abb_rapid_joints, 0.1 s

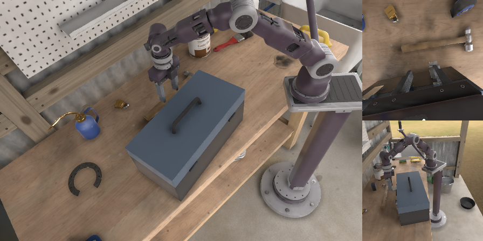R joints -9 45 -6 66 5 66 38, 615 13 140, 5 2 -100, -57 -82 -4, 62. Camera 429 665 871, 15 -57 -81, -99 -6 -14
MoveAbsJ [-9.2,45.1,-5.9,66.3,5.5,66.1,37.5], vmax, fine, tool0;
g_MoveTo 61.9;

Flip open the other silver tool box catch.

MoveAbsJ [-12.3,47.3,-4.6,57.8,5.5,68.1,41.6], vmax, fine, tool0;
